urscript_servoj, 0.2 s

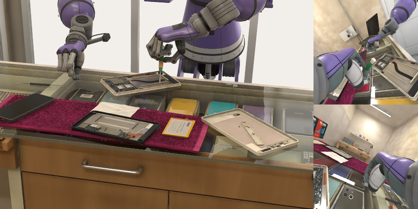R joints 121 60 -114 90 1 -21 108, 690 -307 32, 55 15 -82, 83 -5 55, 0, tips 17 40 106, 19 53 108, 7 44 71, -10 41 63. L joints 128 6 -121 38 -8 54 114, 661 -65 99, 0 -31 -95, -29 91 -30, 2, tips 18 -34 106, 18 -57 108, 6 -45 65, -10 -43 57. Torso joints 420. Camera 1964 187 538, -90 -18 -39, -20 98 2
servoj([2.1117, 1.0520, -1.9952, 1.5647, 0.0236, -0.3747, 1.8881]) # right
rq_move(255) # right
set_thumb([0.017, 0.040, 0.106]) # right
set_index([0.019, 0.053, 0.108]) # right
set_middle([0.007, 0.044, 0.071]) # right
set_ring([-0.010, 0.041, 0.063]) # right
servoj([2.2363, 0.1058, -2.1085, 0.6595, -0.1319, 0.9432, 1.9858]) # left
rq_move(250) # left
set_thumb([0.018, -0.034, 0.106]) # left
set_index([0.018, -0.057, 0.108]) # left
set_middle([0.006, -0.045, 0.065]) # left
set_ring([-0.010, -0.043, 0.057]) # left
set_torso([0.420])

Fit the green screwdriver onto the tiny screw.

set_thumb([0.017, 0.042, 0.106]) # right
set_index([0.019, 0.051, 0.107]) # right
servoj([2.2273, 0.0872, -2.1037, 0.6560, -0.0866, 0.9216, 2.1274]) # left
rq_move(255) # left
set_thumb([0.018, -0.037, 0.105]) # left
set_index([0.019, -0.054, 0.106]) # left
set_ring([-0.010, -0.043, 0.058]) # left
